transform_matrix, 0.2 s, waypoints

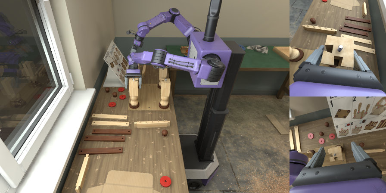R 544 -232 305, 43 0 -90, -1 -100 -1, 84. L 517 55 182, -1 72 -69, 100 1 0, 84. Base. Camera 411 1128 897, 2 -80 -60, -100 -2 0
right matrix: 0.902 -0.011 0.431 0.544 -0.013 -1.000 0.003 -0.232 0.431 -0.008 -0.902 0.305; gripper: 0.084
left matrix: -0.005 1.000 -0.012 0.517 0.690 0.012 0.724 0.055 0.724 -0.005 -0.690 0.182; gripper: 0.084
base: 0.000 0.000 0.000

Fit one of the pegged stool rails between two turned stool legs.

right matrix: 0.902 -0.011 0.431 0.544 -0.013 -1.000 0.003 -0.232 0.431 -0.009 -0.902 0.305
left matrix: -0.004 1.000 -0.012 0.517 0.690 0.012 0.724 0.055 0.724 -0.005 -0.690 0.187
